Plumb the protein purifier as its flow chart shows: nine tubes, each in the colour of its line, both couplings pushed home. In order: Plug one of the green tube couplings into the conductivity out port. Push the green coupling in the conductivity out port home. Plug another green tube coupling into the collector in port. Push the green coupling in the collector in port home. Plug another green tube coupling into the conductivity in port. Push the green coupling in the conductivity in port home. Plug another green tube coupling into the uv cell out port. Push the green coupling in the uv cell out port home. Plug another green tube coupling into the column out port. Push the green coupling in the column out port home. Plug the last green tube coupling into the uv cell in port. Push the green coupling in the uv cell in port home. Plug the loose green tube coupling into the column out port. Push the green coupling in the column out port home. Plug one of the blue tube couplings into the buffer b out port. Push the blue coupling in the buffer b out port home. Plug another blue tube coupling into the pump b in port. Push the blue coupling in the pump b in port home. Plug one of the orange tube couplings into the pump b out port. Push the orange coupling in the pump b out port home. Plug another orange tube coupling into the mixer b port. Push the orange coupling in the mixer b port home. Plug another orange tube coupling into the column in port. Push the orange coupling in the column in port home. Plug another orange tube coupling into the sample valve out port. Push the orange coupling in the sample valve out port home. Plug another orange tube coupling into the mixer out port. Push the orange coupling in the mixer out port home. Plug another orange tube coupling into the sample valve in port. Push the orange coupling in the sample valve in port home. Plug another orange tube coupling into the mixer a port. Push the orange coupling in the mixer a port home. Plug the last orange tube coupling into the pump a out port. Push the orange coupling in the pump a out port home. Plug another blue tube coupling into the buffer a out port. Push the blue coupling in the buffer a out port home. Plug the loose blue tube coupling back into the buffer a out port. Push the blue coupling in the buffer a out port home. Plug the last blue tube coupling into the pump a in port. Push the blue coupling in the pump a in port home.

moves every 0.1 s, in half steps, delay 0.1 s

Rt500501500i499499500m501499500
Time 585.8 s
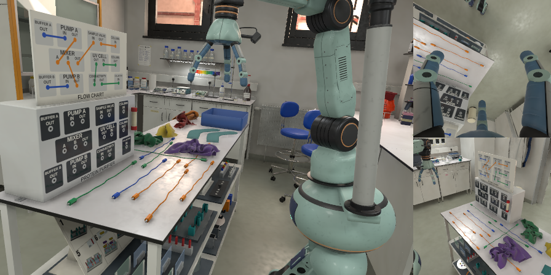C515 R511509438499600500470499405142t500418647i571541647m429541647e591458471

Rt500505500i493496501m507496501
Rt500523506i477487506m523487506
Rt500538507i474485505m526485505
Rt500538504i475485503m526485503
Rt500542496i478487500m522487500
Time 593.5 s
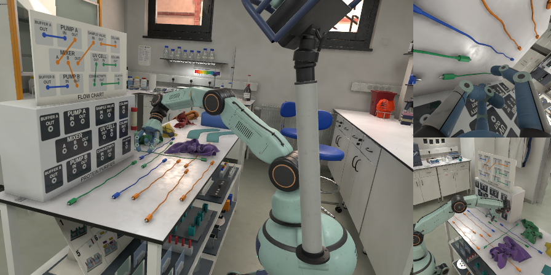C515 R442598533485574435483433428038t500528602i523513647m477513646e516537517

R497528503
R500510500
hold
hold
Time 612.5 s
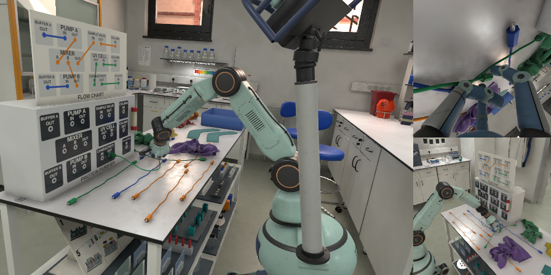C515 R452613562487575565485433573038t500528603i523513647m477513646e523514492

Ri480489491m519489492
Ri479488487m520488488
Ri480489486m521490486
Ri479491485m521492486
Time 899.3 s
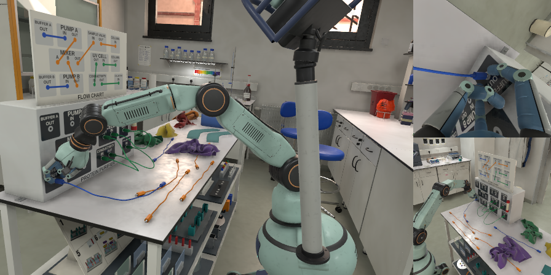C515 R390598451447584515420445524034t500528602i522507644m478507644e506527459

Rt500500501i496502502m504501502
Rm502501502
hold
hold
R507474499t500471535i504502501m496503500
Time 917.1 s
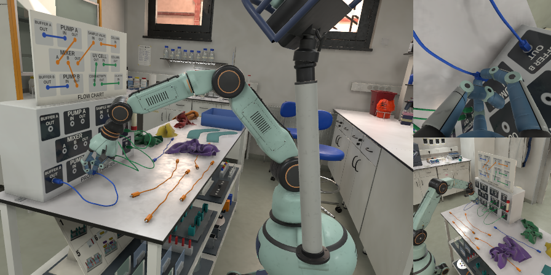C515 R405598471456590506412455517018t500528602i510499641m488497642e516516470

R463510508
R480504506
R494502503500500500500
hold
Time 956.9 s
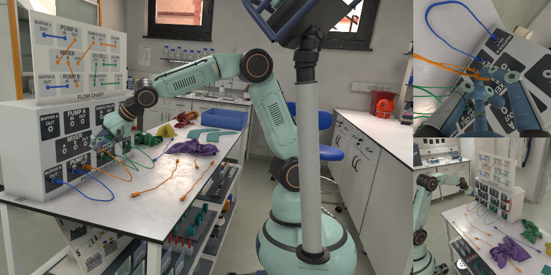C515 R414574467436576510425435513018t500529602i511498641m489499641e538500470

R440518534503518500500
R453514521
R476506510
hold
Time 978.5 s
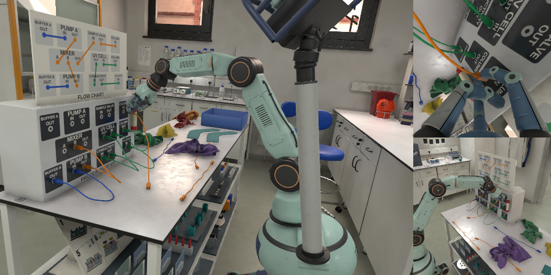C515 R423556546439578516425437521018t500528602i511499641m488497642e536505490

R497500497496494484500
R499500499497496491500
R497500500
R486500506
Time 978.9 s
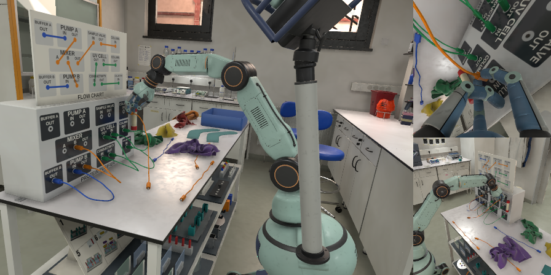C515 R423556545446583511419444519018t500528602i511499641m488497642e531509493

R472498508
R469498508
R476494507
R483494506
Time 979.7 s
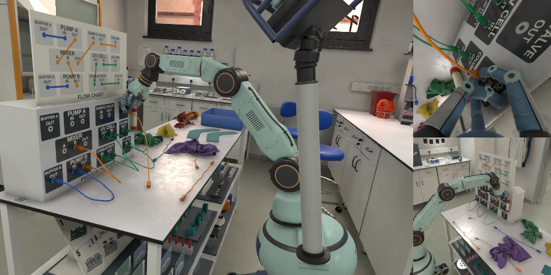C515 R417555547446584511419445519022t500528602i512495640m490488638e524515497

R508500500
R508500500
hold
hold
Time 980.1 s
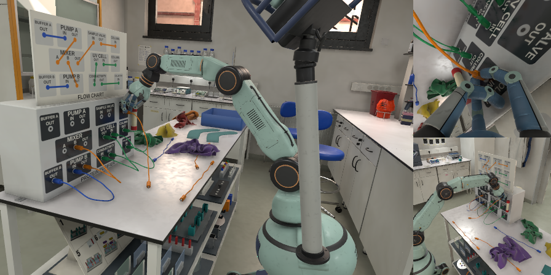C515 R418555546446583511419445519019t500528602i511499641m490491639e526513496

hold
hold
R496496507500478497500
R491496514499460496500
R487498515499470496500
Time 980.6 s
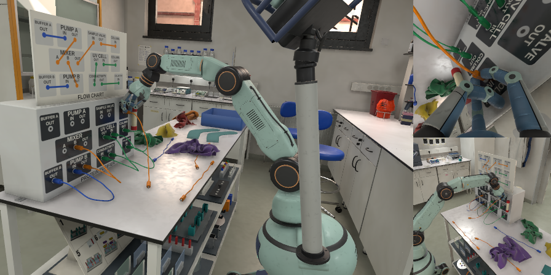C515 R418555546446584508417446514019t500528602i511499641m490490639e525515497

R484500510
R487502507
R491502506t500499494
R500502503t500498495
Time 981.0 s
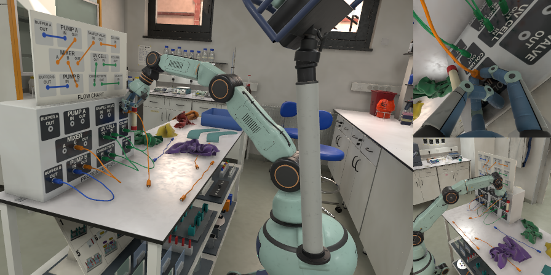C515 R417555547447585500415447503020t500527602i512497641m491488638e521521502

R508502500t500498496
R508500500t500500502
Rt500502505i480496488m518504491
R503498503t500502505
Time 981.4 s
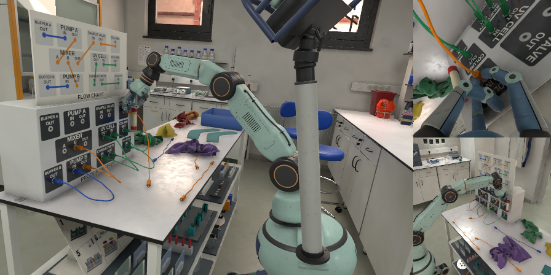C515 R418555547447585500415447503017t500526597i511500641m490491639e522519501

hold
hold
hold
hold
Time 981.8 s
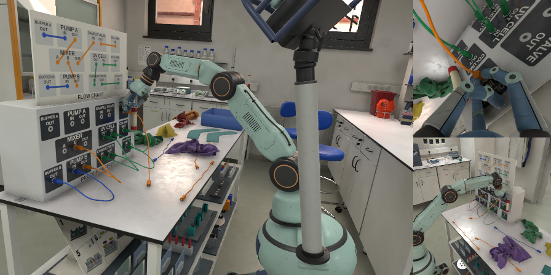C515 R418555547447585500415447503018t500528602i511500642m490491639e523518501

hold
hold
Ri508505500m487507504
Ri510506498m487507502
Ri510506498
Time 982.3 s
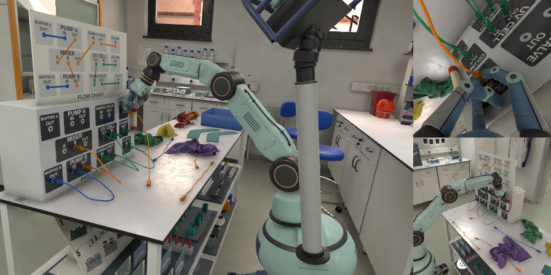C515 R418555547447585500415447503021t500528602i512502641m487494641e523518501

Ri509507502m490510503
Ri502504505m496513506
Ri499502505m499519507
Rm502521506
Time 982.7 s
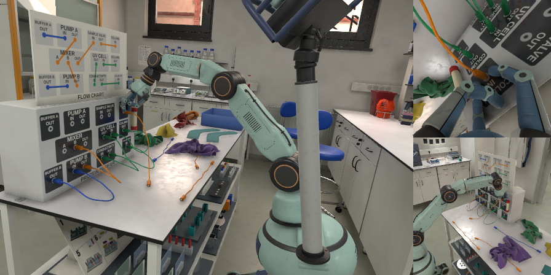C515 R419555547447585500415447503033t500528602i522509643m478499643e523518501

Rt500500499m501522505
Rm501522505
Rt500501500i499499500m500522503
Rt500500501m500522501
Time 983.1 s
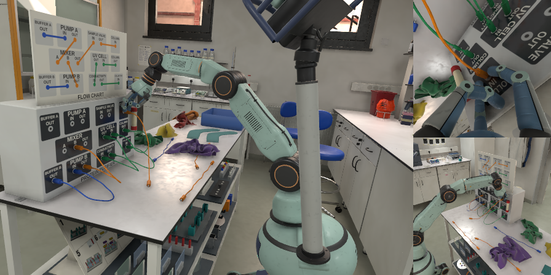C515 R420555548447585501415447504030t500528601i520509645m480504648e524518501

Rt500500501m500520498
R489496497t500488521i497502501m502504499
R496474496t500452543i502504502m496507501
R504454496500496500500t500452539m494509503
R510456496494498506500t500465520m493511503
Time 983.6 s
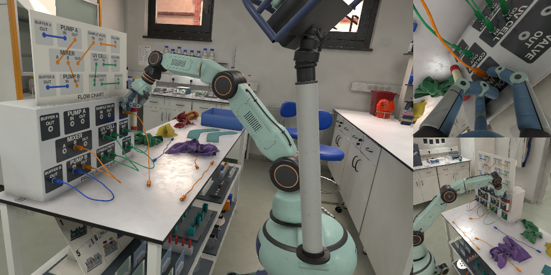C515 R419552547447585501415447504018t500513626i518510646m484504644e524517501

R510470499489500514500t500486504i501501500m494511502
R511482500476504524500m496509502
R513486501463508534500m497507501
R514492503457514537500t500498501m500501500
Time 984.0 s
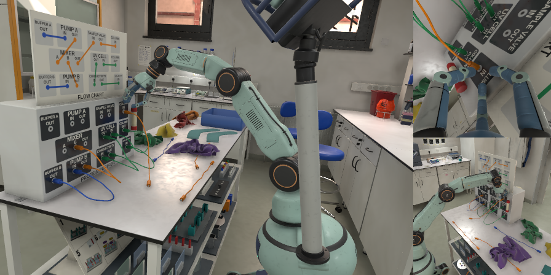C515 R422545546436576491423437513034t500477645i521512647m477516647e531512501

R516498502457520537500t500499501m502496499
R513506501457526537500m503495499
R510512501459530532500
R506516500457536531500
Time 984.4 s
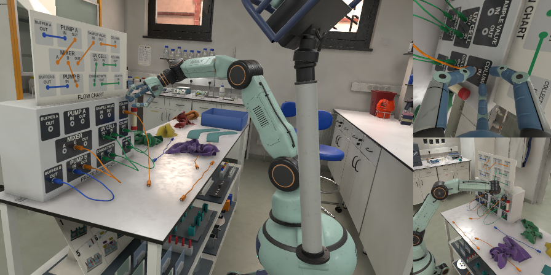C515 R424544546416552482447429545033t500476646i521512647m478513647e539505497

R501518499456542532500
R500518497459546529500
R499518496460548525500
R497520494460548520500
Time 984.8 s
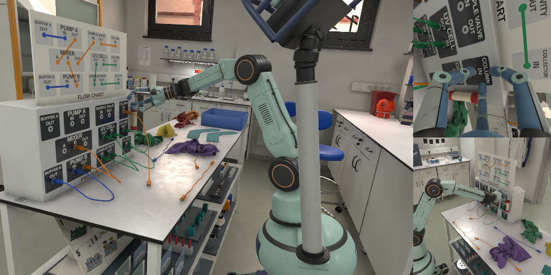C515 R424547547405530495477438575032t500476646i521512647m479513647e543502493

R496522496462546515500
R494526494469538508500
R493534496476526501500
R494532497487512499500
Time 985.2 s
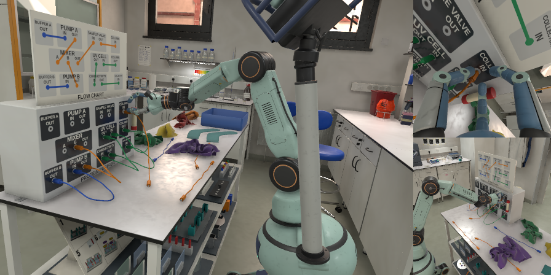C515 R423551547404521520510460591032t500476646i521512647m479512647e544500487

R496524499496502499500
R497512500499500499500
R499504499
hold
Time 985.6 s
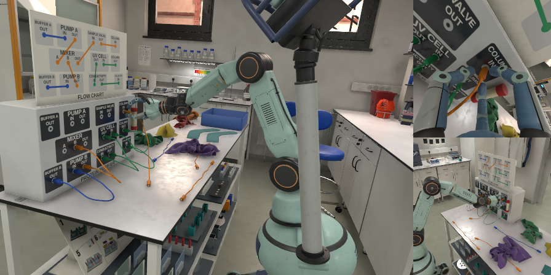C515 R422557546406523523514466593032t500476646i521512647m479512647e542501487

hold
R499498501t500505500i496497500m504497500
R497498503
R496498501t500505500i496498500m504497500
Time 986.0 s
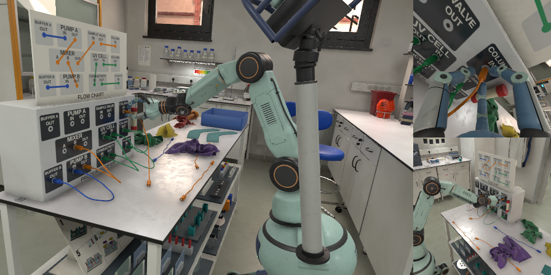C515 R422557546406523523514466593027t500479646i519511647m481511647e542501487

R496496501t500505500i495498500m504497500
Rt500505500i495498500m504498500
R499500501t500505500i496497500m504498500
Rt500505500i495497500m505498500
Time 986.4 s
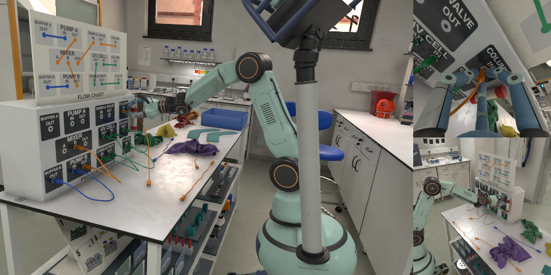C515 R421556547406523523514466593016t500485647i514508647m486508647e542501488

Rt500499500i495497500m505497500
R497500500i495497500m500500499
Rt500509496i491495495m510494494
R497500500t500525487i475486481m527485480
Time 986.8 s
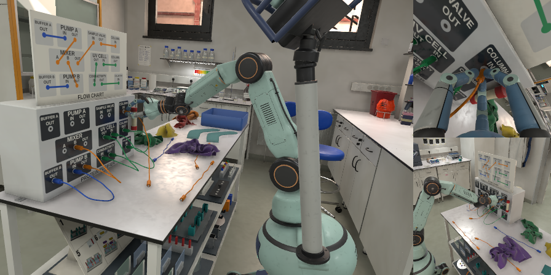C515 R421556547406523523514466593012t500485647i510505647m487507647e542501488

R497500500t500530482i469482472m534481472
R494502503t500527482
R490502504m532480472
R484502504t500529479i467480468m536478467
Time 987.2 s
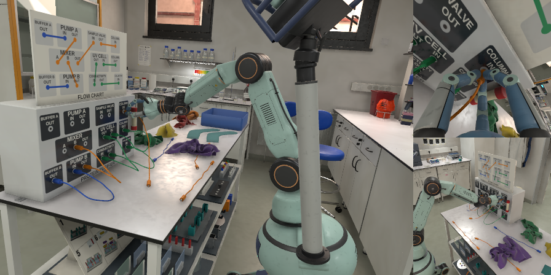C515 R420556547405523523514466593007t500489646i508505646m489507646e542501488

R480504506t500532477i464479463m538476462
R477504506t500534473i462477457m541475456
R476504507
R479506507
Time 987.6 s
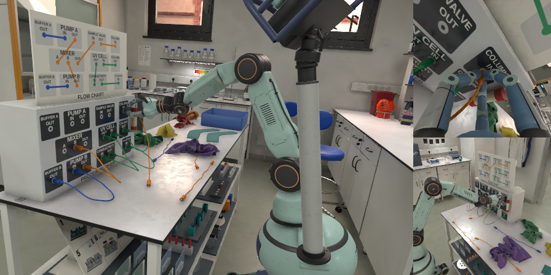C515 R418556547405523523514466593006t500489645i508505645m489507646e540502489

R484506504499500501500m541476457
hold
R484506504500500500500
hold
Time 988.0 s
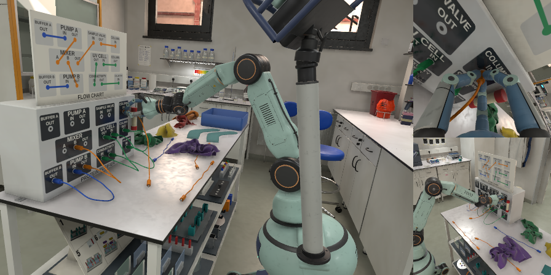C515 R418556547405522523515466593006t500489645i508505645m489507646e540502489

hold
R491506503
R497504503
R501504501
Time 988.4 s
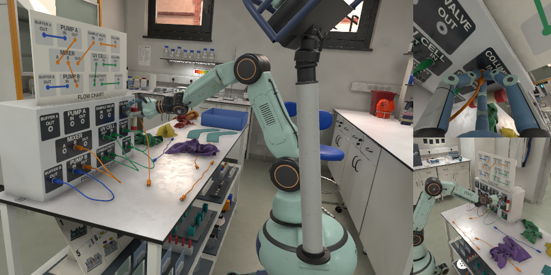C515 R419556547405522523515466593006t500489645i508505645m489507646e540502489

R503504500
R503502500
R503502500
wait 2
R499504501
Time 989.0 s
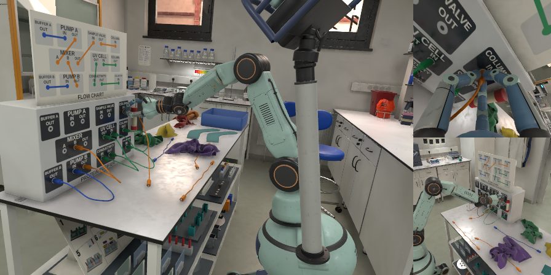C515 R419556547405522523515466593006t500489645i508505645m489507646e541502488

R491504503
R487504504
R483504506
R483506506
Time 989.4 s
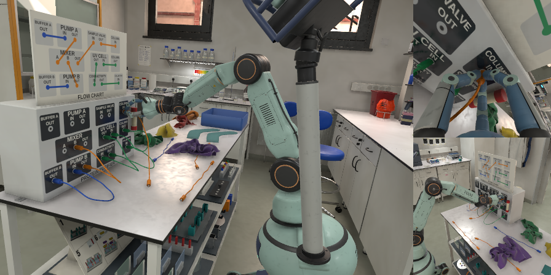C515 R418556547405522523515466593006t500489645i508505645m489507646e540502489

R483506506
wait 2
R490504504
R497504503
R501504501
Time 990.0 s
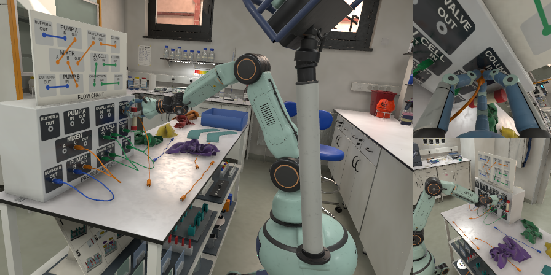C515 R418556547405522523515466593006t500489645i508505645m489507646e540502489

R503504500
hold
hold
hold
Rt500519489i477486482m524485483
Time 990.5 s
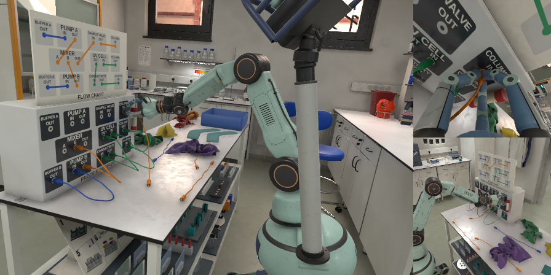C515 R419556547405522523515466593006t500489645i508505645m489507646e541502488

Rt500499500i499500500m501500500
Rt500498500i501501500m498501500
Rt500496500i503502500m497502500
Rt500491500i509505500m492504500
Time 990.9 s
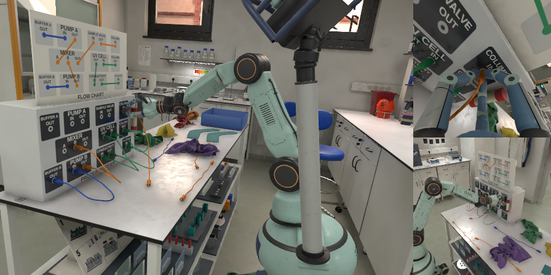C515 R419556547405522523515466593012t500486646i511507646m487508646e541502488

Rt500489500i511506500m491504500
Rt500493500m494502500
Ri504502500
R509486497
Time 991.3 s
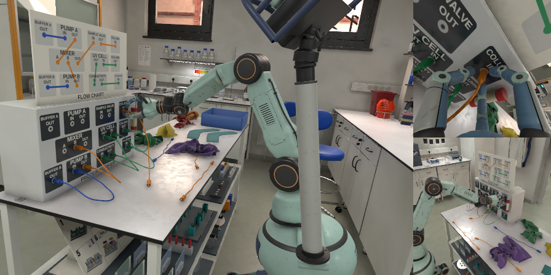C515 R419556547405523523514466593032t500476646i521512646m479512646e541502488

R523464494
R538454490500494497500
R550462488501482493500
R558474488500470489500
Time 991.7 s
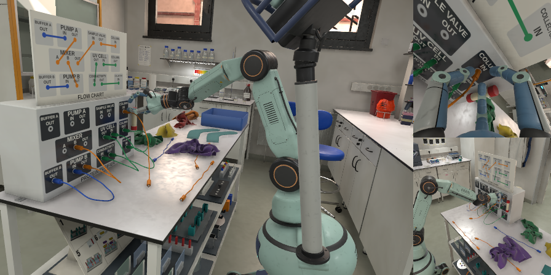C515 R425549545405524520511466593032t500476646i521512646m479512646e546499486

R568482486502460484500
R572492482503452480500
R572500479506448477500
R565508475507446476500
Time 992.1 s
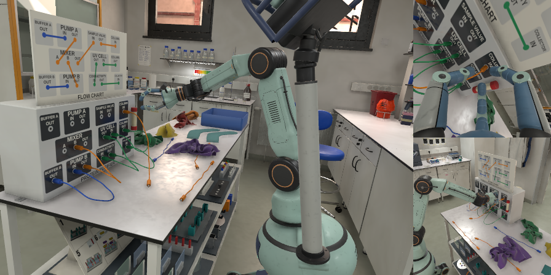C515 R439546541407535492479464591032t500476646i521512646m479512646e552496484

R558514471509444477500
R551518466510442479500
R540520463514444480500
R533526459517442483500
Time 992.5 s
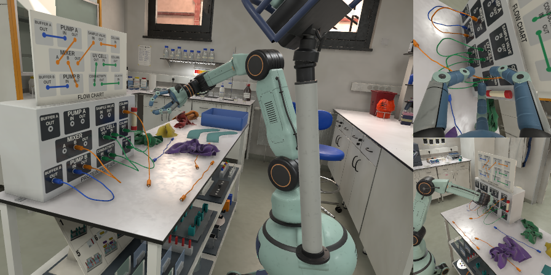C515 R452550533423551461440464571032t500476646i521512646m479512646e551498489

R524528456516442485500
R519530456517442486500
R514530455520444489500
R512530455523444492500
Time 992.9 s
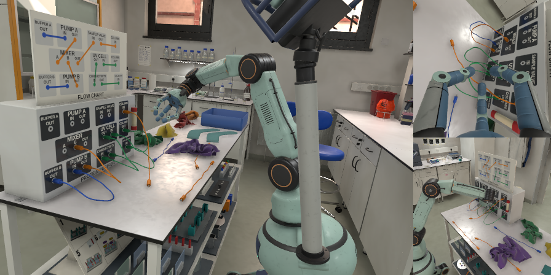C515 R459558522453567442412464530032t500476646i521512646m479512646e545502495

R510532453523444494500
R509534455521446496500
R507534456523446497500
R506532455523446500500
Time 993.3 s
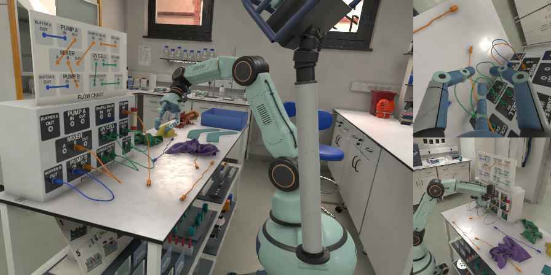C515 R461564514476577441407465492032t500476646i521512646m479512646e541504494

R507534453524444502500
R506536455523446503500
R506538455521446507500
R505542453521446510500
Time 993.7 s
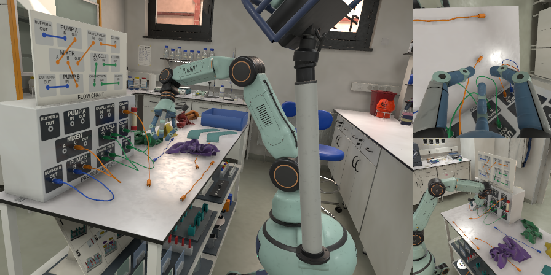C515 R463572504498586450419469450032t500476646i521512646m479512646e537504491

R506542455521446513500
R506546455520446514500
R506550455518446516500
R503556458515446518500
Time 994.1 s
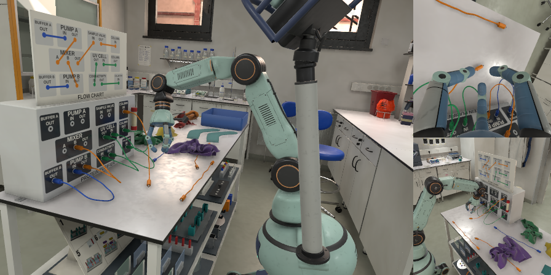C515 R465582495506593465450472418032t500476646i521512646m479512646e537503485

R502564462513448518500
R490568470511450520500
R472564486510454518500
R460550500506464514500
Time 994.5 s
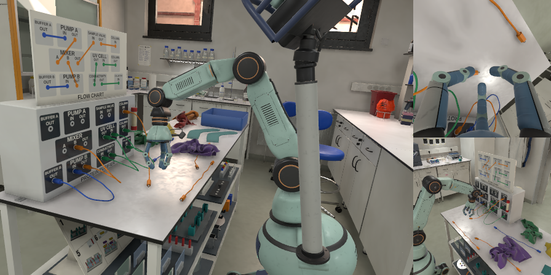C515 R463596488504597476489476403032t500476646i521512646m479512646e537502481

R455530508503476511500
R466512508501488507500
R484504504501494504500
hold
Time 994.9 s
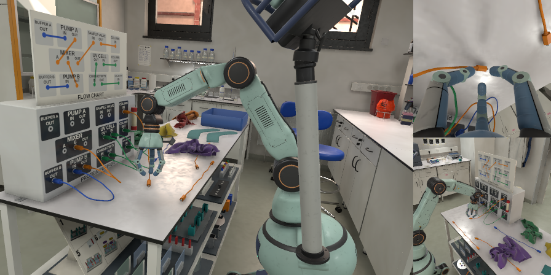C515 R455602489502598479506478403032t500476646i521512646m479512646e530506482

R500500500
hold
Rt500520498i502501500m498502500
Rt500528488
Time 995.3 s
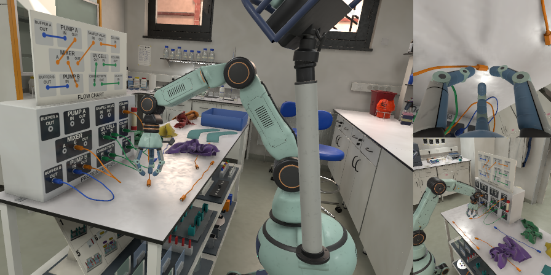C515 R455602489501598479507479403029t500481646i521512646m479512646e530506482

Rt500533477
Rt500531470
Rt500523473
Rt500515481
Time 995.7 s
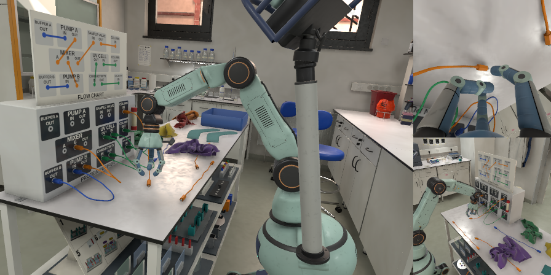C515 R455602489501598479507479403035t500523615i523513646m477513646e530506482

Rt500505487
hold
Rt500500495
hold
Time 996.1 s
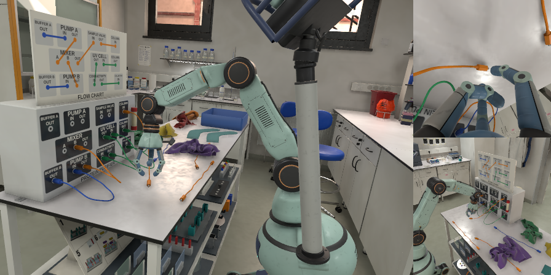C515 R455602489501598479507479403038t500528601i523513646m477513646e530506482

hold
R500512506487500499500
R499524510475500497500
R499534513466500497500
R499536510467500498500
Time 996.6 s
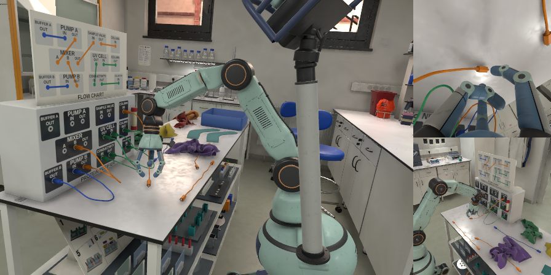C515 R455605490502595470507470405038t500528600i523513646m477514646e528508484

R500532506480500500500t500500501
R501524501
R500512500499500499500t500500502
hold
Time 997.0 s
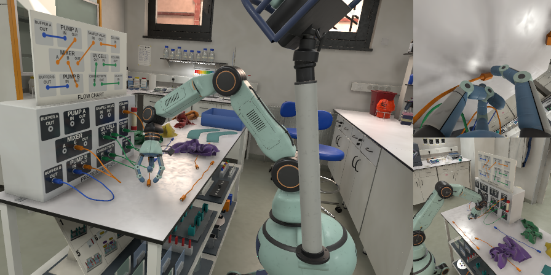C515 R455611491503590456507456411038t500528601i523513646m477514646e523514490

hold
hold
hold
Ri489494500m511493500
